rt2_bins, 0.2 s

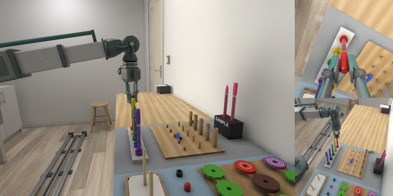R 740 107 976, 1 0 -100, 86 51 1, 16. Base. Camera 701 -599 1141, 14 96 -22, 99 -15 -2

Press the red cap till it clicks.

0 128 128 126 128 128 128 255 128 128 128
